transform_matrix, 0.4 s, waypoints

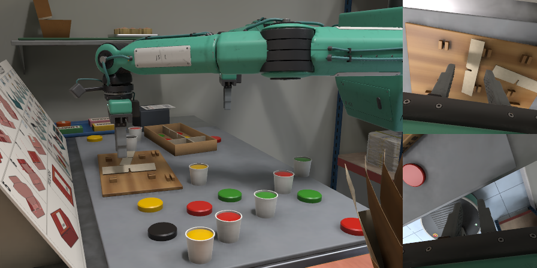R 443 -323 105, 0 0 -100, -14 -99 0, 24. L 792 65 76, 0 0 -100, 9 -100 0, 48. Base. Camera 770 993 332, -17 -96 -23, -98 18 0
right matrix: 0.990 -0.142 -0.004 0.443 -0.142 -0.990 -0.001 -0.323 -0.004 0.002 -1.000 0.105; gripper: 0.024
left matrix: 0.996 0.095 0.001 0.792 0.095 -0.996 0.002 0.065 0.001 -0.002 -1.000 0.076; gripper: 0.048
base: 0.000 0.000 0.000

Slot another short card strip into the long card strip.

right matrix: 0.990 -0.142 -0.003 0.443 -0.142 -0.990 -0.001 -0.323 -0.003 0.002 -1.000 0.105
left matrix: 0.996 0.095 0.001 0.793 0.095 -0.996 0.002 0.065 0.001 -0.002 -1.000 0.028
